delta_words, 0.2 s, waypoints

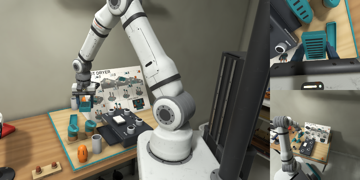R -244 432 902, -1 99 11, -99 0 -14, 56. Base. Camera 574, 1 35 94, 100 -3 0

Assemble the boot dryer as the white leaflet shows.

R right 56 down 3 near 12 ccw 9 close 12 B500500500
